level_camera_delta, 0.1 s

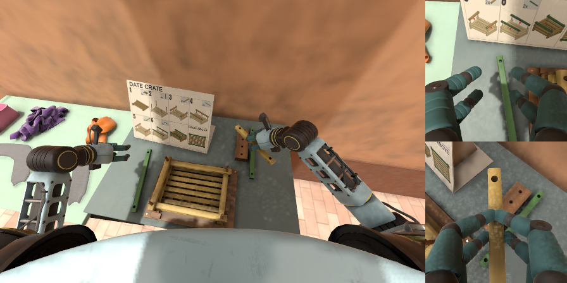R 166 511 337, -32 81 49, 84 1 54, 0, tips 19 -6 127, 19 4 126, -19 16 131, -19 -15 131. L -359 502 280, 8 82 57, 99 0 -15, 38, tips 19 27 131, 19 -27 131, -19 -27 131, -19 27 131. Base. Head 0 57. Camera 1488, 0 84 54, 100 0 0

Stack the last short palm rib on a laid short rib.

R500500500t500513493i500481488m500469482r500531482 L499500500500500500501t500499500i500500500m500500500r500500500 B491501492
